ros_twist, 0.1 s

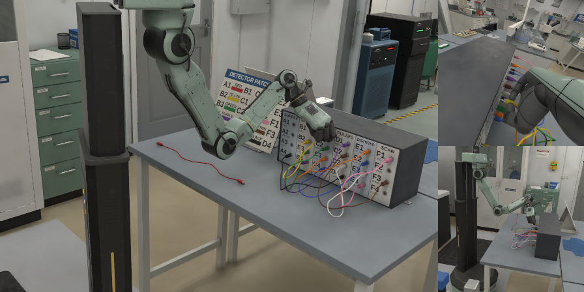R 683 91 172, 34 11 -94, 30 -95 0, 1, tips 23 41 129, 25 67 131, 8 54 78, -13 51 69. Base. Camera -266 -1411 831, 32 87 -37, 95 -32 4

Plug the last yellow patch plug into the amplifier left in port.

twist: {linear: {x: 0.019, y: 0.009, z: -0.007}, angular: {x: 0.00, y: 0.00, z: 0.00}}
gripper: {position: 0.000}
thumb: {thumb_x: 0.000, thumb_y: 0.000, thumb_z: 0.000}
index: {index_x: 0.000, index_y: 0.000, index_z: 0.000}
middle: {middle_x: 0.000, middle_y: 0.000, middle_z: 0.000}
ring: {ring_x: 0.010, ring_y: 0.000, ring_z: -0.005}
cmd_vel: {linear: {x: 0.000, y: 0.000}, angular: {z: 0.00}}
